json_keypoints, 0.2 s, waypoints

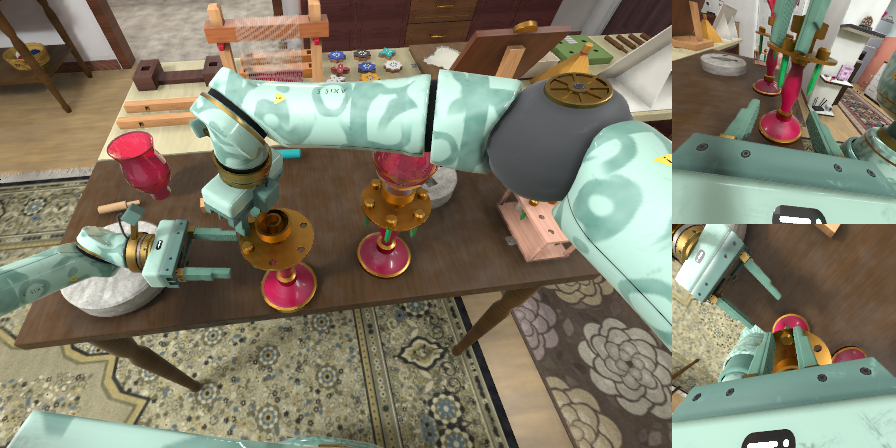R 430 183 191, 7 17 -98, 93 -38 0, 27. L 410 235 111, 16 -98 -11, -99 -17 0, 66. Base. Camera 135 9 600, 59 7 -80, 12 -99 0
{"right": {"points": [421.9, 161.7, 308.8, 408.1, 191.3, 191.0, 451.5, 173.7, 190.8]}, "left": {"points": [390.2, 352.5, 123.7, 367.6, 227.8, 110.5, 452.2, 242.0, 110.6]}, "base": [0.0, 0.0, 0.000]}

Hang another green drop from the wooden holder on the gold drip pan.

{"right": {"points": [423.2, 161.3, 310.9, 409.3, 190.7, 193.0, 452.8, 172.9, 192.8]}, "left": {"points": [390.3, 352.6, 123.5, 367.8, 227.8, 110.3, 452.4, 242.1, 110.4]}, "base": [0.1, 0.1, 0.000]}
